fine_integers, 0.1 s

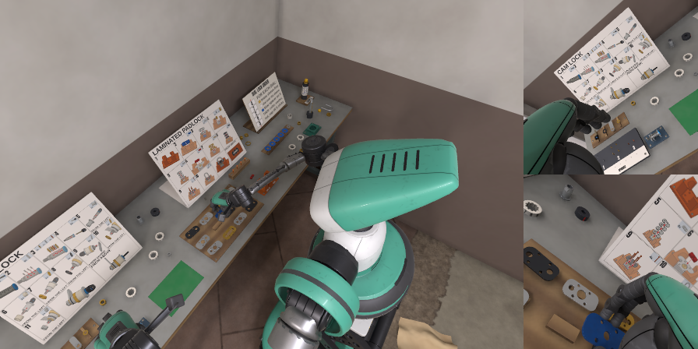R 532 9 73, 5 -1 -100, 100 0 5, 27, tips 15 25 124, 24 67 126, 7 67 125, -10 40 59, -21 40 53. L 328 499 381, 0 0 -100, -100 0 0, 96, tips 15 12 123, 21 -106 124, 4 -106 125, -13 -107 122, -28 -104 102. Base. Camera 11 466 1127, 36 -52 -77, -82 -57 0
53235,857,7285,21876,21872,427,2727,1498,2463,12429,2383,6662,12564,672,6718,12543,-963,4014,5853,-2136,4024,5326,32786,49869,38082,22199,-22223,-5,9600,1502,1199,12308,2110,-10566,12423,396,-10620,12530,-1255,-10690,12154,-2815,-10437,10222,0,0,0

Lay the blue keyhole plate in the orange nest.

52565,-4370,7792,21894,21897,381,1254,1609,3903,12117,2280,5885,12377,633,6099,12331,-967,4103,5673,-2108,4064,5268,32774,49803,38118,22206,-22229,-19,9600,1502,1199,12308,2110,-10566,12423,396,-10620,12530,-1255,-10690,12154,-2815,-10437,10222,0,8,2
